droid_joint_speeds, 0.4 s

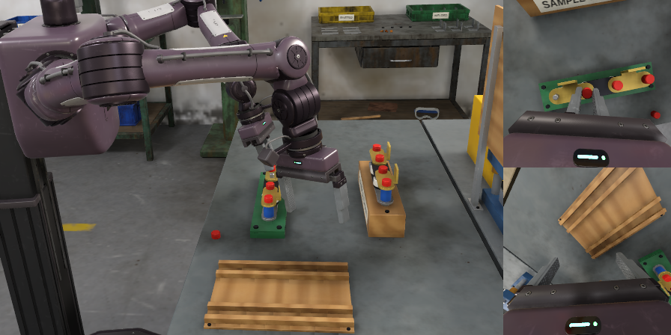R joints 123 55 -125 90 -76 11 79, 550 -366 182, 16 -5 -99, -69 71 -15, 110. L joints 104 26 -111 106 -61 -8 -36, 505 34 102, 31 -15 -94, -43 -90 0, 20. Torso joints 713. Base. Camera 387 -1262 684, 5 91 -41, 100 -7 -4

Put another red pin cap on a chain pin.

[0.00, 0.00, 0.00, 0.00, 0.00, 0.00, 0.00, 0.00, -0.02, 0.00, -0.01, -0.01, 0.02, -0.02, -0.01, 0.99, 0.000, 0.000, 0.000, 0.000]
